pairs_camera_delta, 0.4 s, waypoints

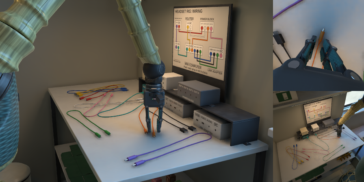R 70 141 1158, 1 99 17, -100 1 2, 24. Camera 464, -1 -97 -26

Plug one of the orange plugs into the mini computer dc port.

position x=+0 y=+8 z=+3 rotation rx=+0.1 ry=+0.0 rz=-0.1
